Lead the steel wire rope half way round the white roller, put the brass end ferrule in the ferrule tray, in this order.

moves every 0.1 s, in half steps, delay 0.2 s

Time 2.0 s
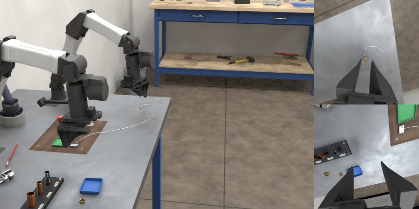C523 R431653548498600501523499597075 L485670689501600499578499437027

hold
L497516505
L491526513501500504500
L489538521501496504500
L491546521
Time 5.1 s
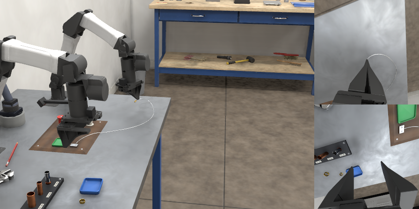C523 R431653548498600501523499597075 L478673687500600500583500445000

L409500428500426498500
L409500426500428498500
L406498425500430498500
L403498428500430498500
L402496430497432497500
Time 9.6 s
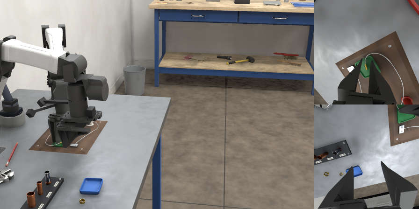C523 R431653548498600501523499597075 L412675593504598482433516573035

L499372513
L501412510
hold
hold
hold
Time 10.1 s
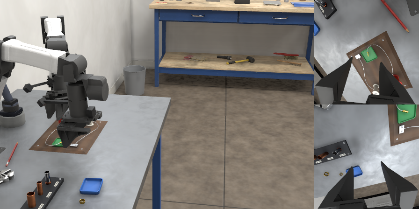C523 R431653548498600501523499597075 L412654596505598480433518572075

L502484500
hold
hold
hold
hold
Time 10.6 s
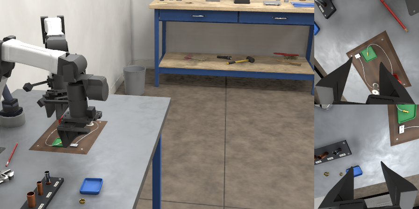C523 R431653548498600501523499597075 L411653596504598481433517572075

hold
hold
hold
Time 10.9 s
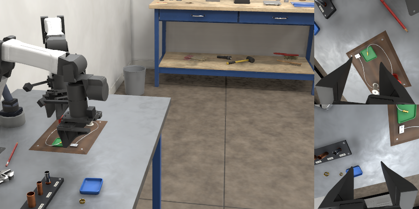C523 R431653548498600501523499597075 L411653596504598481433517572075

hold
hold
hold
hold
hold
hold
hold
hold
hold
hold
L502484500
done
